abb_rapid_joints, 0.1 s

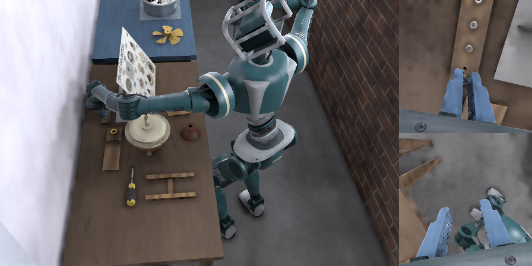R joints 113 60 -105 109 -77 91 -91, 427 -277 230, 1 1 -100, -66 -75 -1, 36. L joints 95 67 -119 70 -72 60 -36, 499 504 55, 15 -10 -98, -54 -84 1, 8. Torso joints 349. Base. Camera -716 919 1371, 49 -41 -76, -62 -79 3
T_ROB_R: MoveAbsJ [113.1,60.1,-104.8,109.2,-77.3,90.8,-91.1], vmax, fine, tool0;
T_ROB_R: g_MoveTo 36.2;
T_ROB_L: MoveAbsJ [95.3,66.9,-118.8,69.8,-72.4,60.0,-35.5], vmax, fine, tool0;
T_ROB_L: g_MoveTo 8.1;
Set_torso [348.6];
Set_base [0.0,0.0,0.0];

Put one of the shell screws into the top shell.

T_ROB_R: MoveAbsJ [113.2,60.1,-104.8,109.3,-77.3,90.8,-91.0], vmax, fine, tool0;
T_ROB_L: MoveAbsJ [100.1,73.6,-118.4,76.7,-76.1,64.1,-34.1], vmax, fine, tool0;
T_ROB_L: g_MoveTo 0.2;
